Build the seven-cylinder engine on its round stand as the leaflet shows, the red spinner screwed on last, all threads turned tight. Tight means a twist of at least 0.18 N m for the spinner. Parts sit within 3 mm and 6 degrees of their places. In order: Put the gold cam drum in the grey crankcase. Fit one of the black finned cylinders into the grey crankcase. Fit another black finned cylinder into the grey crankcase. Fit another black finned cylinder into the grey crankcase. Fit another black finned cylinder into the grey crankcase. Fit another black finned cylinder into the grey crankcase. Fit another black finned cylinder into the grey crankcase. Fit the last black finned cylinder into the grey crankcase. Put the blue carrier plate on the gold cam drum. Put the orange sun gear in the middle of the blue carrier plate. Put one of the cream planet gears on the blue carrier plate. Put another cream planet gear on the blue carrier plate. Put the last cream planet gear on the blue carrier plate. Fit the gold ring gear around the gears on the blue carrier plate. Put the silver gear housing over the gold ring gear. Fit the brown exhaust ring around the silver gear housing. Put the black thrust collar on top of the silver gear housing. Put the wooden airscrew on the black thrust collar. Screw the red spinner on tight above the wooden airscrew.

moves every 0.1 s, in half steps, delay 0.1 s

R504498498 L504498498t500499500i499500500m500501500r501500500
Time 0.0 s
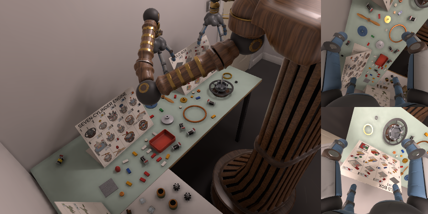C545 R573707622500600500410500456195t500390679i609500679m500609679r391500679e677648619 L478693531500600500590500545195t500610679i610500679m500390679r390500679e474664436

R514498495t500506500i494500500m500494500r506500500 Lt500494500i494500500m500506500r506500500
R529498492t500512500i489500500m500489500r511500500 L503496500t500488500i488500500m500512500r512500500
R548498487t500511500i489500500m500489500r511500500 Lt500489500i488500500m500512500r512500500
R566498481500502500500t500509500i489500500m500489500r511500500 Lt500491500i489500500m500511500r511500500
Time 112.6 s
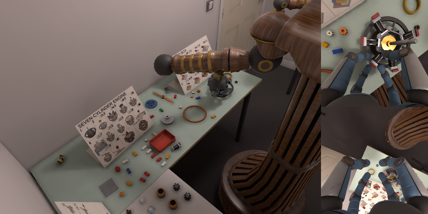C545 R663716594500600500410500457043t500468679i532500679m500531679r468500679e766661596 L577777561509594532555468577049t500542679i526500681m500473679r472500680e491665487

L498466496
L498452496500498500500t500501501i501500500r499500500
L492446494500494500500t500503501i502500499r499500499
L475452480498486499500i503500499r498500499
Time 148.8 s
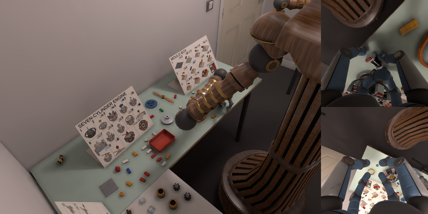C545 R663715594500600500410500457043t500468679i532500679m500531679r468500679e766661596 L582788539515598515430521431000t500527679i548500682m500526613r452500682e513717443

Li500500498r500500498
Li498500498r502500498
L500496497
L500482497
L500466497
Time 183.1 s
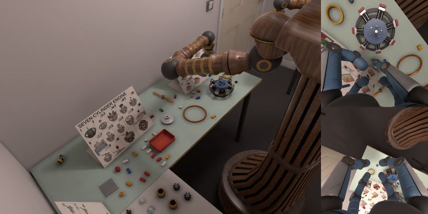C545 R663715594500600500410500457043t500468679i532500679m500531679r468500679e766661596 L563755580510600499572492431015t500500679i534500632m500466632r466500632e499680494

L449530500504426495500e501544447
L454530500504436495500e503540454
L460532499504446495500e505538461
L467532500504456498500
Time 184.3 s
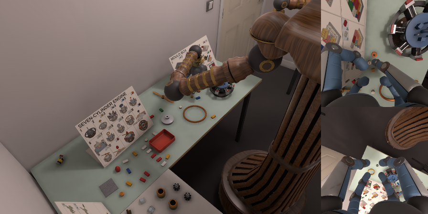C545 R663716594500600500410500457043t500468679i532500679m500531679r468500679e766661596 L547772582512599512599487508015t500500679i534500632m500466632r466500632e502698476

hold
hold
hold
L501498498
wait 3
L501510498
L501522498501500498500e505506504
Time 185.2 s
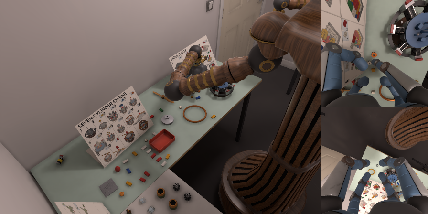C545 R663715594500600500410500457043t500468679i532500679m500531679r468500679e766661596 L547772582512599512599487508015t500500679i534500632m500466632r466500632e502698476

L503534500e508510503
L500540500e512516501
L500540500e513518503
L501538498e512516501
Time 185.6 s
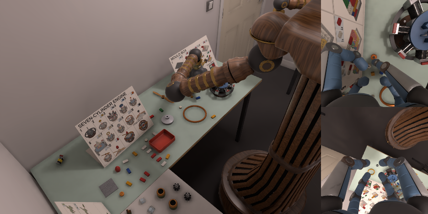C545 R663715594500600500410500457043t500468679i532500679m500531679r468500679e766661596 L547779583512598512599487508015t500500679i534500632m500466632r466500632e503700476

L501532498e512514501
L501524498e509512502
L500518497e506508502
L500512497e503504502
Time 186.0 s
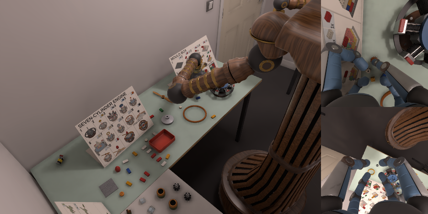C545 R663716594500600500410500457043t500468679i532500679m500531679r468500679e766661596 L547786583513598512599486508015t500500679i534500632m500466632r466500632e505703476

hold
L500506497
hold
Lt500503502
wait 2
L503508490t500504502
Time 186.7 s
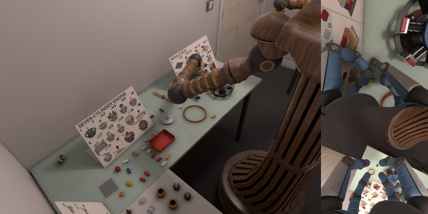C545 R663716594500600500410500457043t500468679i532500679m500531679r468500679e766661596 L548787583512598512599486508013t500498678i534500632m500466632r466500632e506704476

L506508482
L512506471t500505503
L516506464t500506504
L518506458t500507504
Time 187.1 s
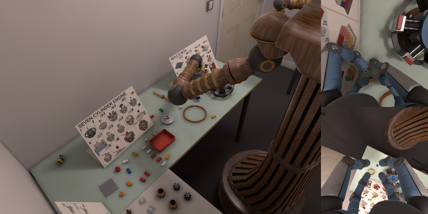C545 R663716595500600500410500457043t500468679i532500679m500531679r468500679e766661596 L549787580512598513599487508012t500497677i534500632m500466632r466500632e505704473

L519506456t500506503e499506472
L520508455t500503501e498506473
L519508456t500507503e499508472
L520508455498500499500t500508504e501508473
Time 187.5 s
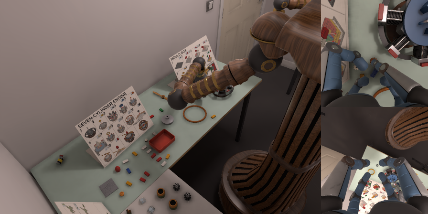C545 R663715594500600500410500457043t500468679i532500679m500531679r468500679e766661596 L553787572512598513599487508012t500497677i534500632m500466632r466500632e505706466

L520506455t500510505
L520506455t500510505
L521508458
L521508458t500509505
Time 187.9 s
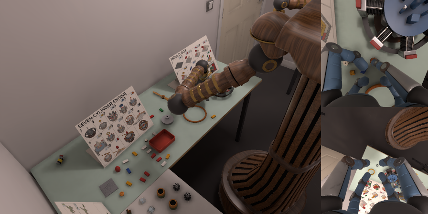C545 R663715594500600500410500457043t500468679i532500679m500531679r468500679e766661596 L557787563512598513599486508014t500499678i534500632m500466632r466500632e505707459

L520508455e500504474
L518508458e500502477
L517510462e503504480
L516510467t500508504e502504484
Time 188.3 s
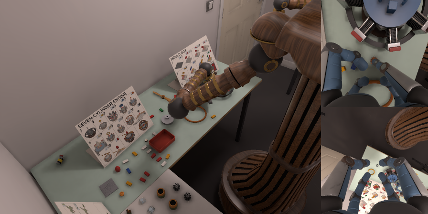C545 R663715594500600500410500457043t500468679i532500679m500531679r468500679e766661596 L561787554513598513599486508016t500501680i534500632m500466632r466500632e505708452

L512510471
L509510479t500509504
L508510483t500506502
hold
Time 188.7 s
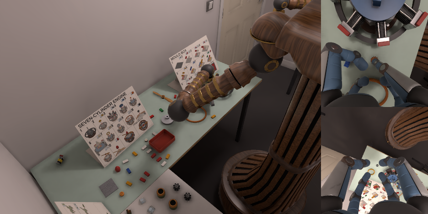C545 R663715594500600500410500457043t500468679i532500679m500531679r468500679e766661596 L563787550513598513599486508016t500501680i534500632m500466632r466500632e505708449

L502510491t500507503
Lt500506503
hold
hold
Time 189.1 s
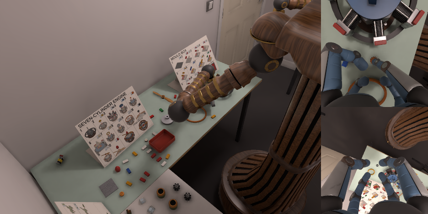C545 R663715594500600500410500457043t500468679i532500679m500531679r468500679e766661596 L563787549513598513599486508016t500502679i534500632m500466632r466500632e505708449

hold
L501496496
L501480496t500505503
L500462497t500500501
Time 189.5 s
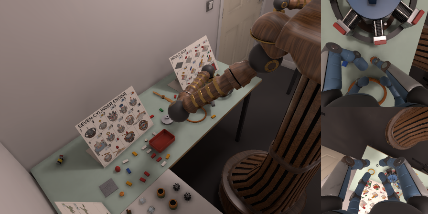C545 R663716594500600500410500457043t500468679i532500679m500531679r468500679e766661596 L563787549513598513599486508019t500504681i534500632m500466632r466500632e505708449

L497452495498500503500t500495498
L487466485494500508500t500494497e484476518
L480486477489500511500
L477496474485500513500
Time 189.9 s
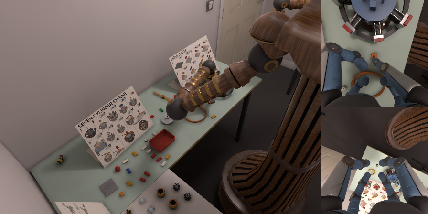C545 R663715594500600500410500457043t500468679i532500679m500531679r468500679e766661596 L562779547510599511599489508017t500502680i534500632m500466632r466500632e502705450

L476498476485500513500
L484502482490500510500
L491506488495500506500
L496504492
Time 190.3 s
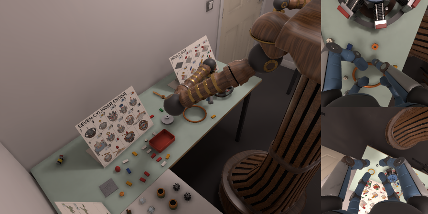C545 R663715594500600500410500457043t500468679i532500679m500531679r468500679e766661596 L557778543501600501600499509015t500500679i534500632m500466632r466500632e500702454

L497502495499500502500
hold
hold
hold
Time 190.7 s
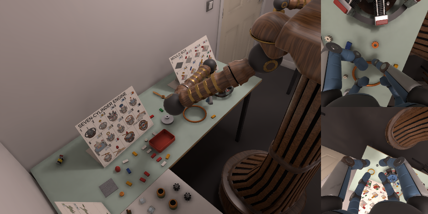C545 R663715594500600500410500457043t500468679i532500679m500531679r468500679e766661596 L556779542500600500600500509015t500500679i534500632m500466632r466500632e500702454

Lt500505502i503500506m500499505r498500506
Lt500532510i521500529m500489525r479500530
Lt500571511i561500544m500460545r439500544
Lt500586502i598500524m500440541r403500525
Lt500578490i583501503m500441523r410500498
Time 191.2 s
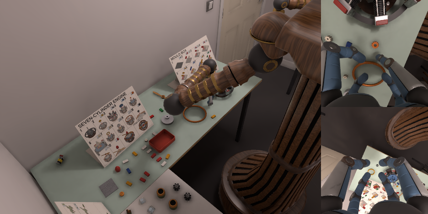C545 R663715594500600500410500457043t500468679i532500679m500531679r468500679e766661596 L556779542500600500600500509058t500532689i553499662m500455657r447500662e500702454

Li551501486r446500484
Li519500489m500480498r479500486
Li509500493r492500493
Li508500494
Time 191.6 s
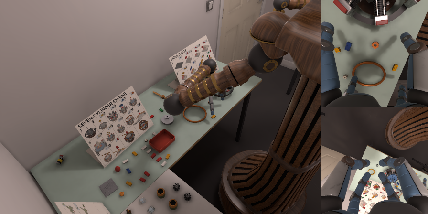C545 R663715594500600500410500457043t500468679i532500679m500531679r468500679e766661596 L556779542500600500600500509193t500608680i638500664m500396680r357500661e500702454

hold
hold
L501494498500504500500t500491500m500506500
L501486498500508500500t500487500m500511500
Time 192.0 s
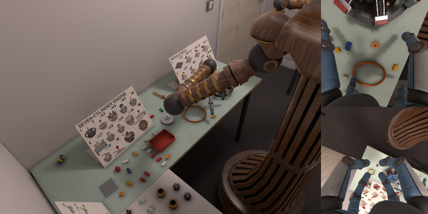C545 R663715594500600500410500457043t500468679i532500679m500531679r468500679e766661596 L556779542500600500600500509195t500610679i646500658m500391679r359500662e500702454

L500482497500512500500m500512500
L500480497502516501500t500492500m500511500e486476512
L501476498502520501500t500495500m500511500
L501474498500524500500t500495500m500512500
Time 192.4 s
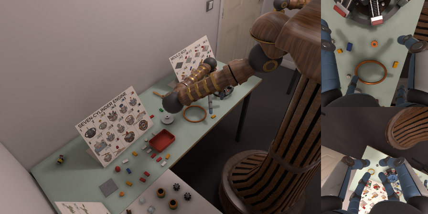C545 R663715594500600500410500457043t500468679i532500679m500531679r468500679e766661596 L556776542499600500600501500173t500596679i645500658m500404679r359500662e498698456

L501472498500528500500t500495500m500512500
L501470498502532501500t500493500m500512500
L503468500502536501500t500492500m500512500
L502466501502540501500t500492500m500512500e481456521
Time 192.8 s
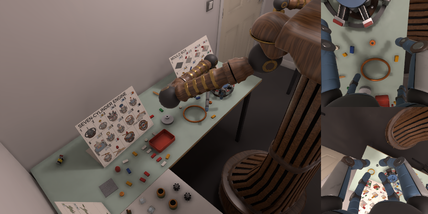C545 R663715594500600500410500457043t500468679i532500679m500531679r468500679e766661596 L557770542499600501598502478152t500589679i645500658m500418679r359500662e495692458

L503466502502544501500t500492500m500512500e481452524
L508466503502548501500t500492500m500512500e483452525
L512468507502552501500t500492500m500512500e486458527
L513474513503552500500t500492500m500512500e489460530
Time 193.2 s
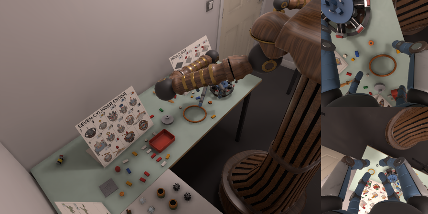C545 R663715594500600500410500457043t500468679i532500679m500531679r468500679e766661596 L557762543498600503585503447127t500579679i645500658m500432679r359500662e491682463

L518490516503552500500t500492500m500512500e492466532
L519506518503554500500t500489500m500512500e498476534
L514520514503552500500t500489500m500512499e500486526
L511528509504550498500t500488500m500512494e499486517
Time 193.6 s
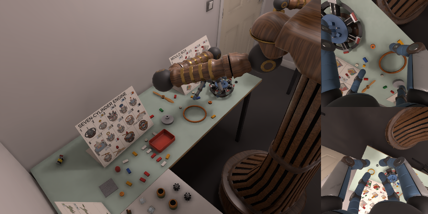C545 R663715594500600500410500457043t500468679i532500679m500531679r468500679e766661596 L561760547499600505556505417103t500568679i645500658m500446679r359500662e489674470

L506532505504548498500t500488500m500512490
L504530501504544498500t500487500m500511488
L503530500503540500500t500487497m500512489
L501528498503536500500t500487492m500512493
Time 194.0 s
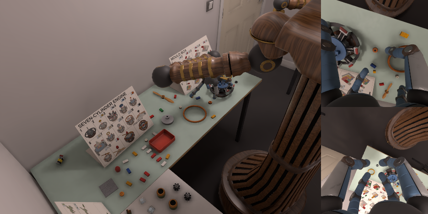C545 R663715594500600500410500457043t500468679i532500679m500531679r468500679e766661596 L563767549502600507522507403072t500553679i645500658m500461670r359500662e489672473

L501528498501532498500t500488488m500510496
L500526500501528498500t500490488m500503499e500492510
L498524499501524498500t500488491m500503500e501496508
L501520498501520498500t500490495e499498504
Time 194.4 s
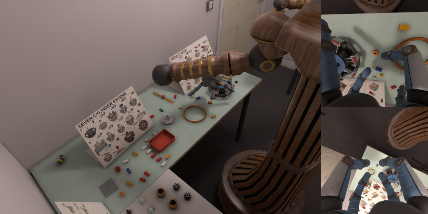C545 R663715594500600500410500457043t500468679i532500679m500531679r468500679e766661596 L563774549505600507496508400045t500537668i645500658m500473663r359500662e489670475

L501518498501514498500t500492498e501500506
L500516497503512500500t500502502m500503498r496500496
L500516497t500501500i498500502m500510494r498500498
L500514497500502500500t500503499i501500499m500499500r495500496
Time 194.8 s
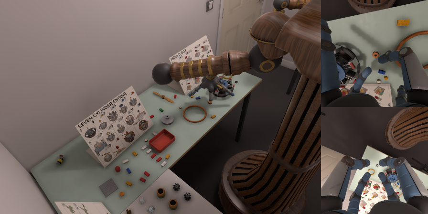C545 R663715594500600500410500457043t500468679i532500679m500531679r468500679e766661596 L564778549507599508483509402033t500528663i645500658m500475663r359500662e489670476

L500510497t500496499m500497502
L500508497r495500496
Lr496500496
L500502497i502500498r498500498
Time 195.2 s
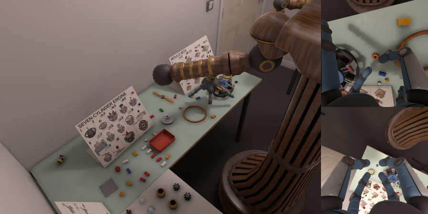C545 R663715594500600500410500457043t500468679i532500679m500531679r468500679e766661596 L563781549507599508482509402033t500527663i644500659m500475663r356500660e490672476

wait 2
L501498498
hold
L501500498
L500510500
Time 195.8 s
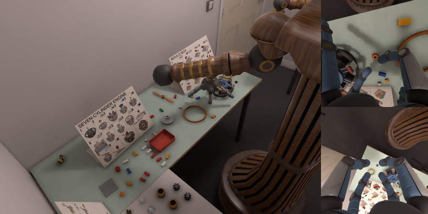C545 R663715594500600500410500457043t500468679i532500679m500531679r468500679e766661596 L563781549507599508483509402032t500526663i644500659m500474663r354500658e490672476

L502520501
L502530501500498500500
L500534500
L498532499502498501500
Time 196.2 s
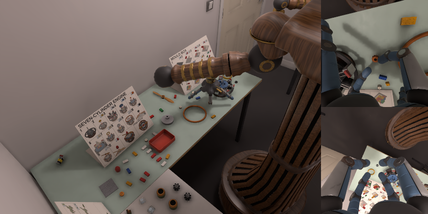C545 R663715594500600500410500457043t500468679i532500679m500531679r468500679e766661596 L564787550507599507483508402032t500526663i644500659m500474663r354500658e491675476

L500526497e506514502
L500516497e503506502
L500510497e503506502
L501506498e500504500
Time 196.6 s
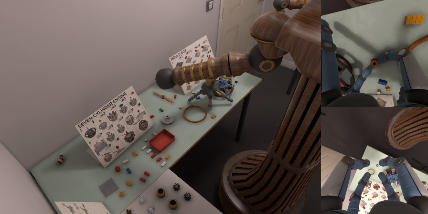C545 R663715594500600500410500457043t500468679i532500679m500531679r468500679e766661596 L564792550506599508484509402032t500526663i644500659m500474663r354500658e492678477

L501502498e500502503
Le500500503
L500500497
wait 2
Lt500497500i502500498m500503500
Lt500495500m500505500
Lt500495500m500505500
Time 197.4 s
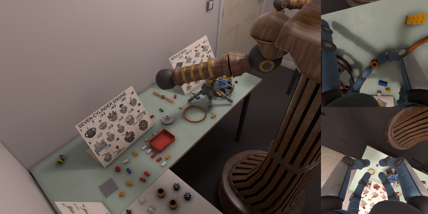C545 R663715594500600500410500457043t500468679i532500679m500531679r468500679e766661596 L564793550506599508484509402031t500525663i644500660m500474663r354500658e492679477

Lt500495500m500505500
Lt500495500m500505500
Lt500494500m500505500
Lt500494500m500506500
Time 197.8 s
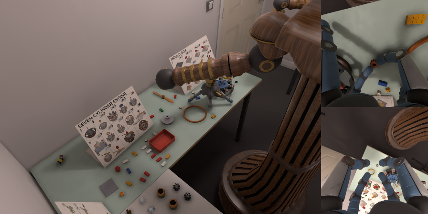C545 R663715594500600500410500457043t500468679i532500679m500531679r468500679e766661596 L564793550506599508484509402019t500519663i643500660m500480663r354500658e492679477

Lt500498498m500503497r501500501
Lt500497496i500499500m500506495r505500504
Li497500502r507500506
Li496500503r508500506
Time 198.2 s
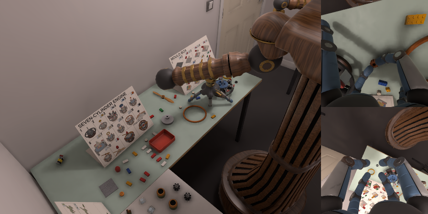C545 R663715594500600500410500457043t500468679i532500679m500531679r468500679e766661596 L564792550506599508484509402016t500517663i643500660m500482663r355500659e492679477

Li496500503r508500506
Lt500496497i497500502m500506496r508500506
Li498500501m500507495r508500505
Lt500495496i498500501m500508495r508500505
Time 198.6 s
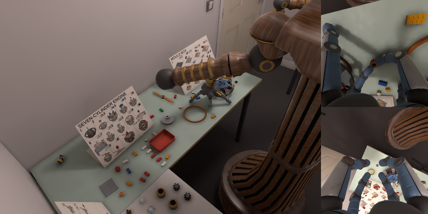C545 R663716594500600500410500457043t500468679i532500679m500531679r468500679e766661596 L563792550506599508484509402016t500517663i633500668m500482663r364500665e492679477

L501498498i499500500r508500505
L501492498r508500505
L501486498i503500498r508500505
L500482497r508500505
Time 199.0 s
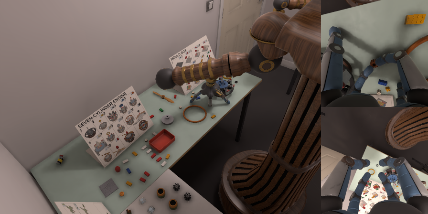C545 R663716594500600500410500457043t500468679i532500679m500531679r468500679e766661596 L564792550506600508484509402016t500517663i625500674m500482663r370500669e492679477

L500478497r509500505
L498468499r509500504
L500456500
L505438504501502498500r504500502e490460510
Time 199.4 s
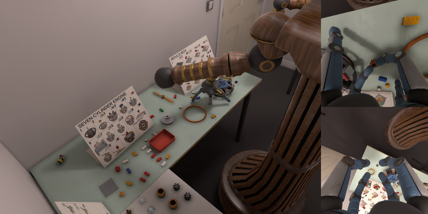C545 R663715594500600500410500457043t500468679i532500679m500531679r468500679e766661596 L564787550506599508484509402016t500517663i626500673m500482663r380500675e491676476

L510422510
L520410523500504500500
L532406538498506499500
L546412551498508499500e514456572
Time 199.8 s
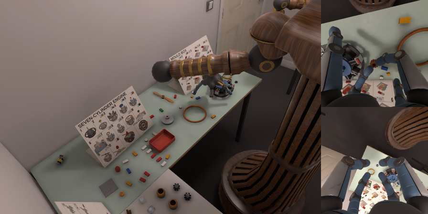C545 R663715594500600500410500457043t500468679i532500679m500531679r468500679e766661596 L566770553507599509482510402016t500517663i626500673m500482663r384500677e489667479

L554424560500506500500e525462585
L556438564500506500500
L555450563500506500500
L548462555
